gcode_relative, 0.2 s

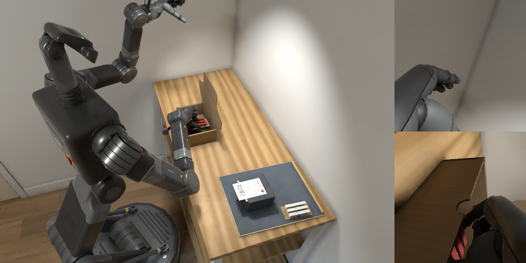R 511 7 52, 60 -28 -74, 43 91 0, 28, tips 16 18 124, 15 76 125, 6 45 63, -10 43 56, -22 42 51. L 585 167 550, 79 -45 -43, -60 -73 -34, 96, tips 15 12 123, 21 -106 124, 4 -106 125, -13 -107 122, -28 -104 102. Base. Camera -166 -770 1048, 46 52 -72, 74 -67 -1

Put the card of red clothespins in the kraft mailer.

T1 G91 G1 X-0.5 Y0.4 Z-4.2 A0.0 B0.0 C0.0 S12.4
T1 M100 (thumb) -0.2 -4.9 1.1
T1 M100 (index) -0.6 2.8 1.2
